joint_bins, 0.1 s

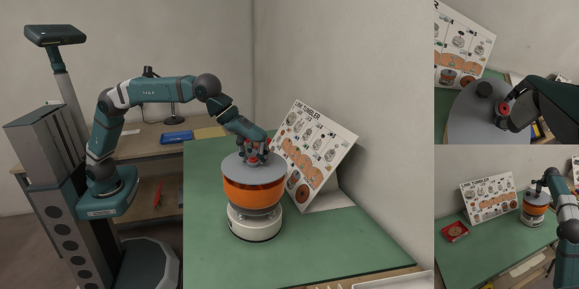R joints 29 26 61 55 6, 638 -298 234, 4 5 -100, 83 -56 0, 20, tips 15 22 124, 15 70 125, 7 44 63. Torso joints 413. Camera 519 -873 575, 3 90 -44, 99 -7 -8

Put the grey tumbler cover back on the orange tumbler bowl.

128 127 131 126 128 13 127 129 128 128 128 128 128 129 127 128
